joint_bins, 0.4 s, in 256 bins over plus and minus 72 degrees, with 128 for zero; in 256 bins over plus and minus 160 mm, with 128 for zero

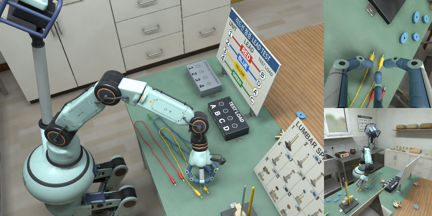R joints 34 29 76 -27 59 150, 443 -438 39, -18 -49 -85, -96 -11 26, 26, tips 0 -21 133, 18 11 133, -18 11 133. Torso joints 51. Base. Camera 178 -1123 1322, 15 65 -74, 94 -32 -10

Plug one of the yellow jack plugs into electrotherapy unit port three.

129 136 122 128 131 135 46 128 128 128 128 128 128 128 128 128 128 128 128 128
